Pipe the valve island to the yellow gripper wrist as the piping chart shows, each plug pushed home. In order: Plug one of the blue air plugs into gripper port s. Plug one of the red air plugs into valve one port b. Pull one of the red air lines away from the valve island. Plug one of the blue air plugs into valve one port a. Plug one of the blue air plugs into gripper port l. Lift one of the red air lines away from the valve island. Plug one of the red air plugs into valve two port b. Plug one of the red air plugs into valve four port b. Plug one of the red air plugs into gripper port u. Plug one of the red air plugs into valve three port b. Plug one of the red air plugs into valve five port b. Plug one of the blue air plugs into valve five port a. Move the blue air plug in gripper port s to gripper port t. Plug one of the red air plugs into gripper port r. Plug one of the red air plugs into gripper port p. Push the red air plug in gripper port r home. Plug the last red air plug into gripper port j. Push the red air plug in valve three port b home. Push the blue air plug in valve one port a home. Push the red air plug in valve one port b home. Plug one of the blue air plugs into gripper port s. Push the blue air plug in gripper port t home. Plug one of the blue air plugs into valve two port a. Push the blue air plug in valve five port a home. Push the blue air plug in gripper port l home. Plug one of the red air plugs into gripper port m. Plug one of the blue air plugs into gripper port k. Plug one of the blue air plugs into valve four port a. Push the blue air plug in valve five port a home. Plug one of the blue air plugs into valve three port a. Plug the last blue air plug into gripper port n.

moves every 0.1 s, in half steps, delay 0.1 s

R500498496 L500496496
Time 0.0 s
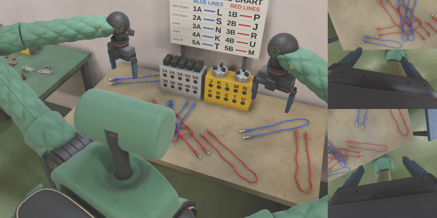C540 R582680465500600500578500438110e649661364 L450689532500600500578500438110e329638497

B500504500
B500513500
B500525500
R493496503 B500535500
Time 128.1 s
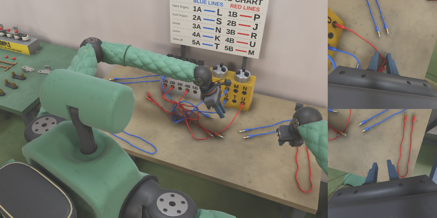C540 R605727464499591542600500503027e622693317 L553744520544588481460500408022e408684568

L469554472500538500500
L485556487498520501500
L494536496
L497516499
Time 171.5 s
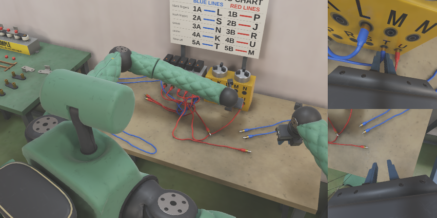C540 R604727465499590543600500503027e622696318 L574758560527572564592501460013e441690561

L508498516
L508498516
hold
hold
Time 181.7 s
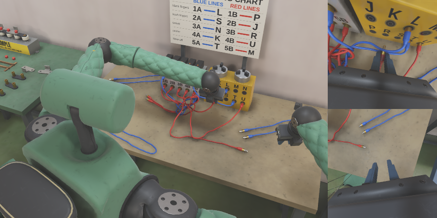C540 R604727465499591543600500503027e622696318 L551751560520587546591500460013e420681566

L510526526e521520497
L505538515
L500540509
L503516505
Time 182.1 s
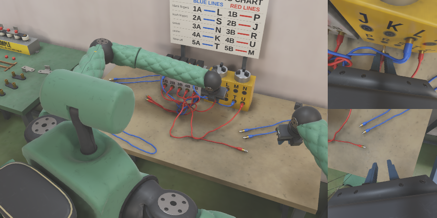C540 R604727464499590543600500503027e622696318 L553757565520586546592500460013e421684566

hold
hold
hold
hold
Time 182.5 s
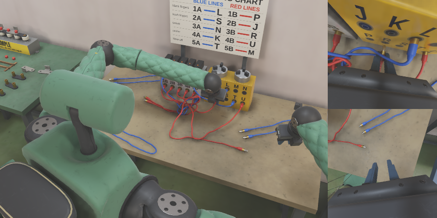C540 R604727465499590543600500503027e622696318 L553758565520586546592500460013e421685566

L501504502
L503506505
L504506509497500499500
L505504511
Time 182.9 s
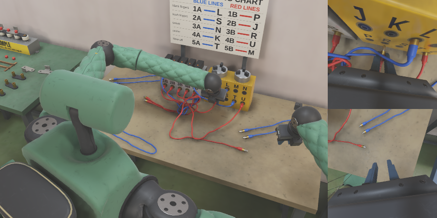C540 R604727465499590543600500503027e622696318 L554758566520587546592500460013e421685566

L505502511
L505502511
L506504513
L507504514
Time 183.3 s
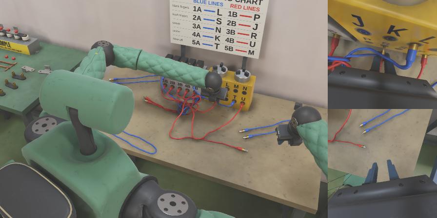C540 R604727465499590543600500503027e622696318 L555758568520587545592500460013e422685566

L505502515
L508502516
L509502518
L509502518
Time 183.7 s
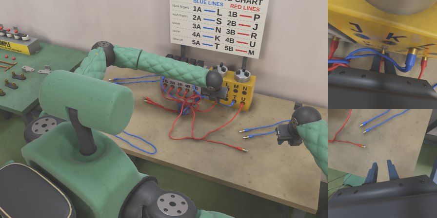C540 R604727465499590543600500503027e622696318 L555758569519587545592500460013e422686566

L509502518
L510502522
L510502522
L497500499502500499500
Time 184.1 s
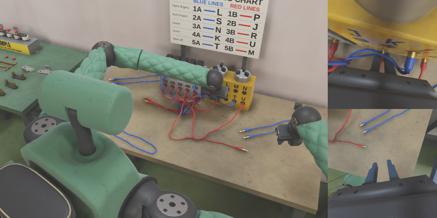C540 R604727465499590543600500503027e622696318 L556758570519587545592501460013e423686566

hold
hold
hold
hold
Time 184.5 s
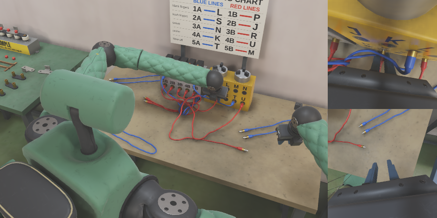C540 R604727465499591542600500503027e622696318 L556758570519587545592501460013e422686566

L501500502499500498500
hold
L501502502501502497500
L497502495
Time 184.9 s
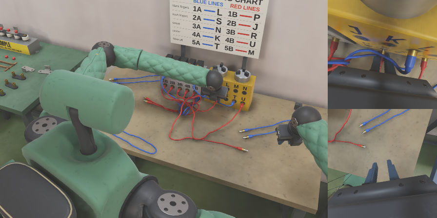C540 R604727465499590543600500503027e622696318 L555758569520587545592500460013e422686566

L494502487
L492502484
L492502484
L495502489
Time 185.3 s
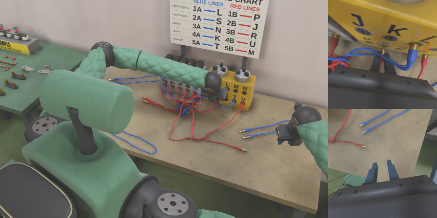C540 R604727465499590543600500503027e622696318 L554758567520587546591500459013e421687566

L497500493
hold
hold
hold
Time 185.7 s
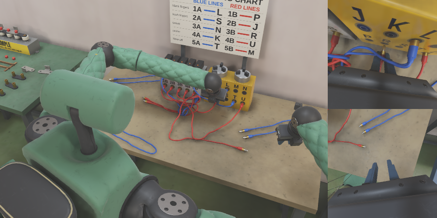C540 R604727465499591543600500503027e622696318 L554758566520587546591500460013e421686566

hold
hold
L499502503
L502502508
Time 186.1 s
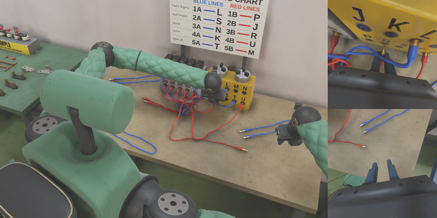C540 R604727465499590543600500503027e622696318 L554758566520587546591500460013e421687566

L502502510
L504502509e514502498
L505502511
L504502514
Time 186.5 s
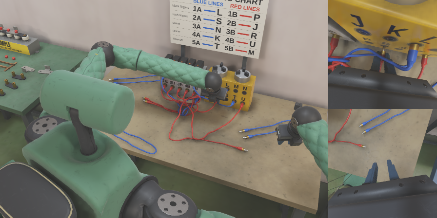C540 R604727465499590543600500503027e622697318 L555758568520587545591500460013e422686566

L504502514
L505502515
L508502516
L509502518
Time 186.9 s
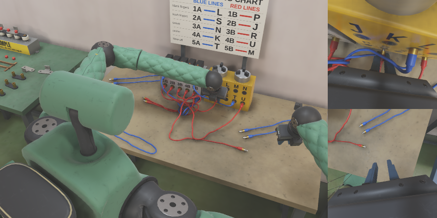C540 R604727465499590543600500503027e622697318 L555758569520587545591500460013e422686566

L509502518
L508502523
L498500501500500500500
L496500497501500497500
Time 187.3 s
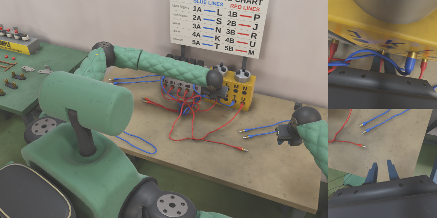C540 R604727465499590543600500503027e622697318 L556758570519587545592501460013e422686566

L498500496
hold
hold
hold
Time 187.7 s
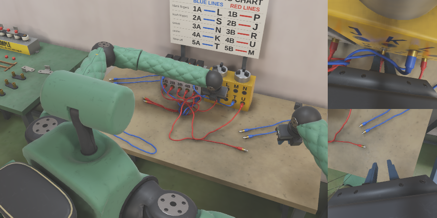C540 R604727465499590543600500503027e622697318 L556758570520587545592500460013e422686566

L497502495
L494502487
L491502482
L491502482
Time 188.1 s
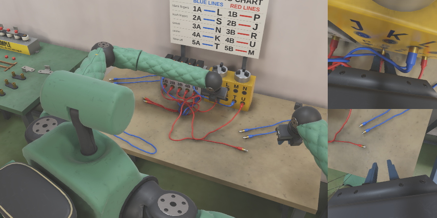C540 R604727465499591543600500503027e622697318 L555758568520587546592500460013e421687566

L494502487
L497502493
hold
hold
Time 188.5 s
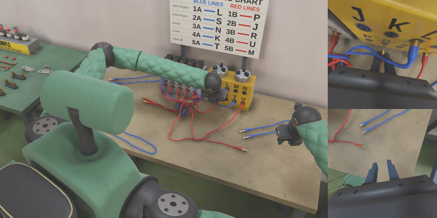C540 R604727465499590543600500503027e622697318 L554758566520587545592500460013e421687566

hold
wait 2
L500500500
L503500505501502497500
L502500510
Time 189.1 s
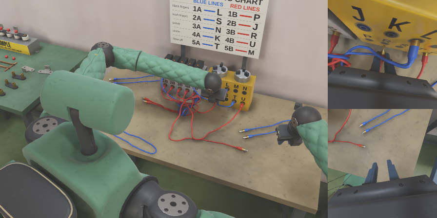C540 R604727465499590543600500503027e622697318 L554758566520587545592500460013e421687566

L502500510
L504500509e514500498
L505502511e516502497
L506502513
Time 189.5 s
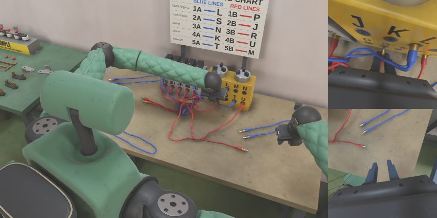C540 R604727465499590543600500503027e622697318 L555758568521587546591500459013e421686566

L506502513
L508502516
L508502516
L509502518
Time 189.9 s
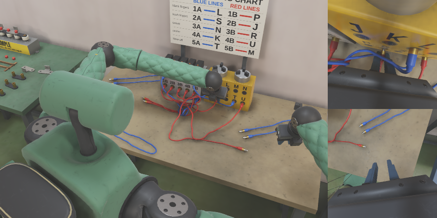C540 R604727465499590543600500503027e622697318 L555758570520587545591500459013e422686566

L509502520
L498498501500500500500
L497500499501500497500
hold
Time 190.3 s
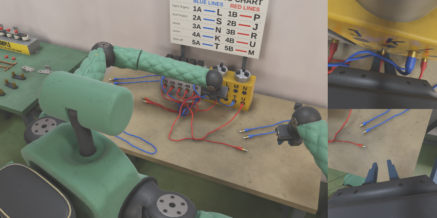C540 R604727465498591542600500503027e622697318 L556758570520587545591500460013e422687566

hold
hold
L501500502
hold
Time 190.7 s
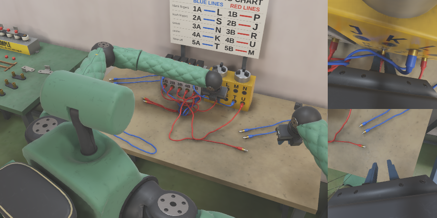C540 R604727465499590543600500503027e622697318 L556758570520587545591500460013e421687566

L499502498
L496502491
L492502484
L491502482
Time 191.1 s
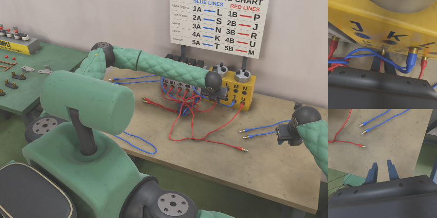C540 R604727465499590543600500503027e622697318 L555758568521586546592499460013e421687566

L493502486
L494500492
hold
hold
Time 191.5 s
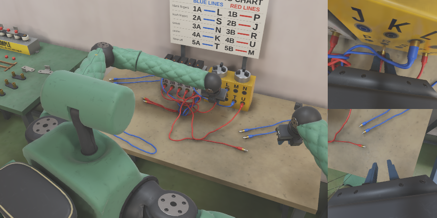C540 R604727465499590543600500503027e622697318 L554758566521587545591499460013e421687566

hold
hold
L500498504
L503498512
L505498515
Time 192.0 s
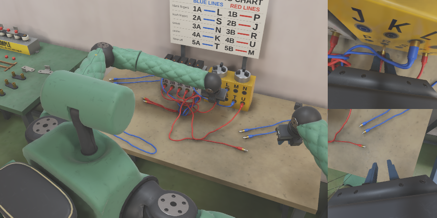C540 R604727465499590543600500503027e622697318 L555758567521587545591499460013e421687566

L505500515e514498498
L502500510e516500497
L502500508500502500515e514504498
L501500506500502500506e513508499
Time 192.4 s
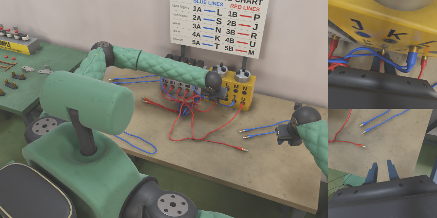C540 R604727465499590543600500503027e622697318 L555758568520587545591500459014e421686566

Le510512498
hold
L499498503502500499497
hold
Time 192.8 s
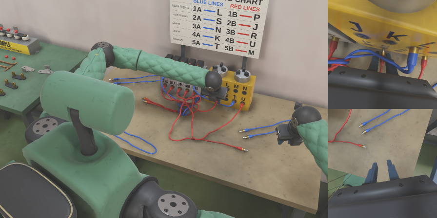C540 R604727465499590543600500503027e622697318 L555758569521587545591500459017e421687566

hold
hold
hold
L498498501505500497500
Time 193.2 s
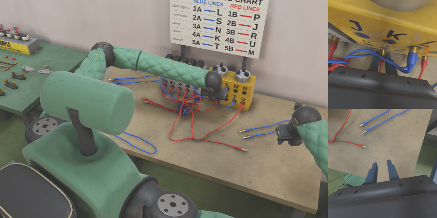C540 R604727465499590543600500503027e622697318 L555758569520587546591500459017e421687566

L497498499513500494504
L496498497516500492500
L496498495514500493500
L496498497509500496497
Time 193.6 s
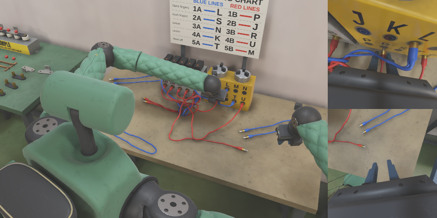C540 R604727465499591543600500503027e622697318 L555758568524581554591501459021e421687566

hold
L498498501
L498498501499500498491
L498498501499500498491
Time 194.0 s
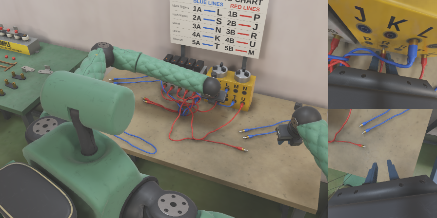C540 R604727465499590543600500503027e622697318 L555758568524580555591500459013e421687566

L500500500502500499493
L500500500502502499494
L500498500500502500494
hold
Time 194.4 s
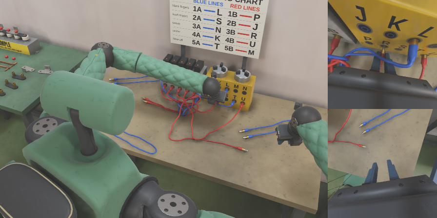C540 R604727465499590543600500503027e622697318 L555758568524580555591501459012e421687566

hold
hold
hold
hold
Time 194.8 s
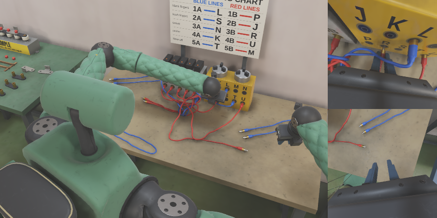C540 R604727465499590543600500503027e622697318 L555758568524580555591501460012e421687566

L499498503499500498500
L502498504496500500500
L503498505494502501500e511498499
L503498507e510500498
L503500512
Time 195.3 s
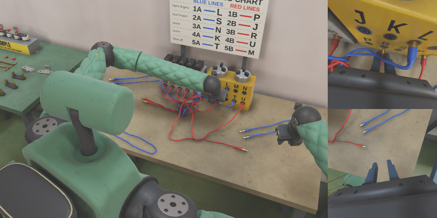C540 R604727465499590543600500503027e622697318 L555758568523582552591500459012e421686566

L504500514
L506500513
L506500513
L507500514
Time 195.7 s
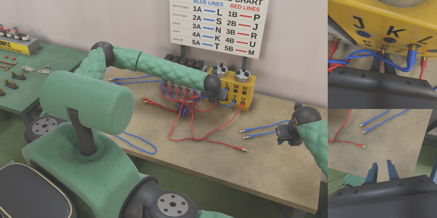C540 R604727465499590543600500503027e622697318 L555758569523582552591500459012e421686566

L507500519
L507500519
hold
hold
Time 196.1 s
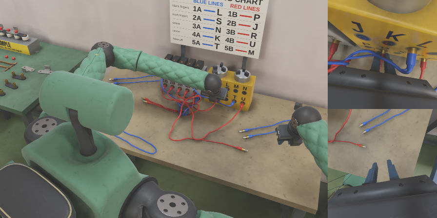C540 R604727465499590543600500503027e622697318 L556758570523582552591500459012e422687566

hold
L499500503
L496500495
hold
hold
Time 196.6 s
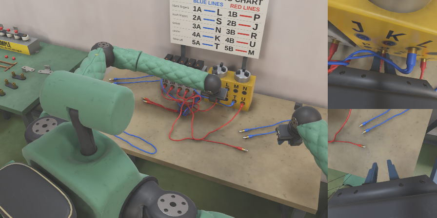C540 R604727465498591542600500503027e622697318 L556758570524581553591500459012e421687566

L496498495
hold
hold
hold
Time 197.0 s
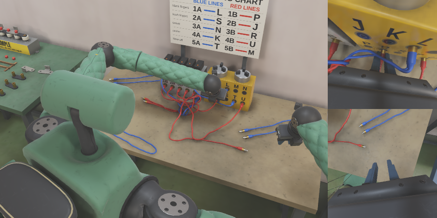C540 R604727465499590543600500503027e622697318 L556758570524582553591500459012e421687566

L499498503
L501498506
L502498510
hold
L501500506
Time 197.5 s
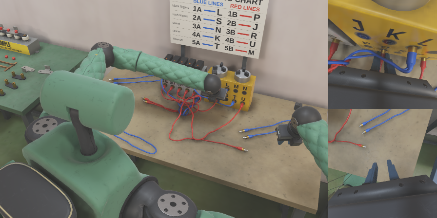C540 R604727464499590543600500503027e622697318 L556758570523582552591500459012e421687566

L499500503
hold
hold
hold
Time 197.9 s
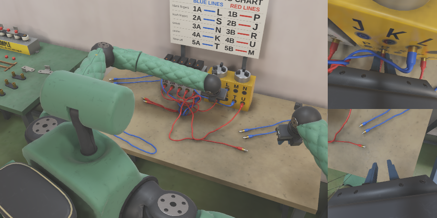C540 R604727465499591542600500503027e622697318 L556758570524582553591500459012e421687566

L495500494e513498499
L491498485e510500498
L489498476
L487498477
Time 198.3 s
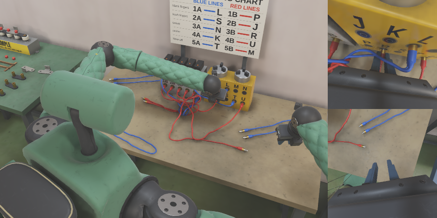C540 R604727465499591542600500503027e622697318 L555758568524582553591500459012e421686566

L491498485
hold
hold
hold
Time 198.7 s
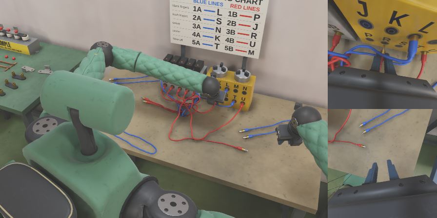C540 R604727465499590543600500503027e622697318 L554758565524582553591500459012e420686567

hold
L499498498
hold
L498498501500500500500
L503498505
L504498509498500501500
